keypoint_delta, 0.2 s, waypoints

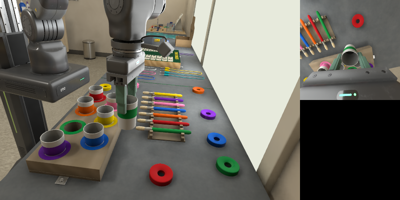R -42 223 411, 0 100 0, -29 0 -96, 51. Camera 382, 3 46 89, 100 -7 0

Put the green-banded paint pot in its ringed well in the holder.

R448491516498500497501500506
